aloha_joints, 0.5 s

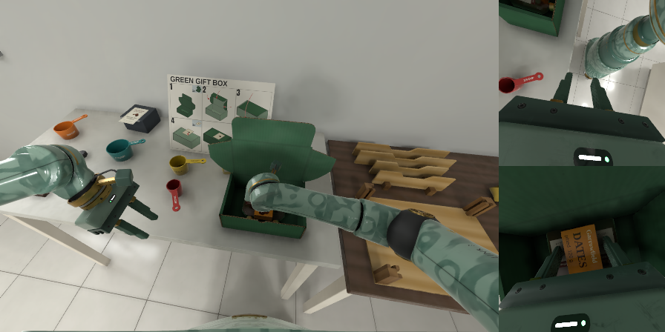R joints 49 17 -78 93 50 -102 114, 476 -53 908, 50 -8 -86, -15 -99 0, 76. L joints 52 75 -65 126 118 -79 -31, 316 237 1037, -8 -46 -88, -99 14 1, 36. Torso joints 442. Base. Head 0 49. Camera 113 0 1476, 66 0 -75, 0 -100 0
[0.907, 1.302, -1.140, 2.206, 2.055, -1.371, -0.549, 0.32, 0.851, 0.291, -1.365, 1.620, 0.866, -1.776, 1.990, 0.69, 0.442, 0.000, 0.000, 0.000, 0.002, 0.850]

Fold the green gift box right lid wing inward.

[1.054, 1.070, -1.135, 1.984, 2.143, -1.553, -0.452, 0.32, 0.886, 0.315, -1.292, 1.807, 1.049, -2.035, 2.096, 0.69, 0.442, 0.000, 0.000, 0.000, 0.001, 0.850]
